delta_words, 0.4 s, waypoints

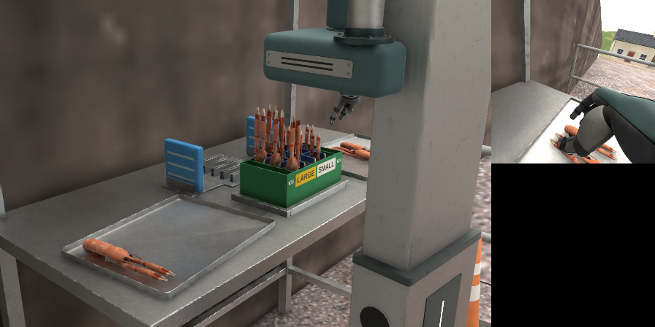R 290 398 1637, -32 88 36, 63 -8 77, 25, tips 15 19 124, 15 75 125, 6 43 74. Base. Camera 522, 0 32 95, 100 0 0

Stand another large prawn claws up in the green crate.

R right 9 down 36 away 28 tipaway 5 cw 10 tipleft 11 open 1t500499500m500500500 B500500500
